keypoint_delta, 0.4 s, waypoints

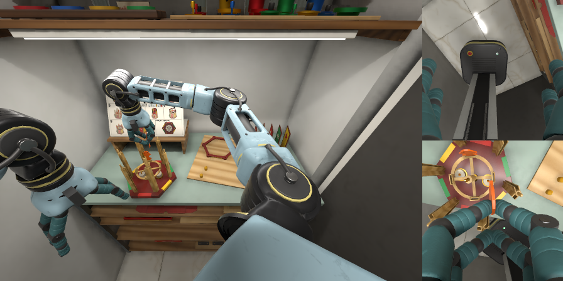R -251 367 458, 0 99 16, 97 -4 24, 0, tips 19 -6 130, 19 7 131, -19 4 130, -19 -5 130. L -264 344 157, 0 100 0, 50 0 86, 112, tips 19 66 131, 19 -66 131, -19 -66 131, -19 66 131. Base. Head -60 39. Camera 1458, 0 63 77, 100 0 0

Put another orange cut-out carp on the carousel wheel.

R415568487504500502504499503t500525484i500462469m500467473r500533474 L500500500500500500500500500 B500500500 E501500
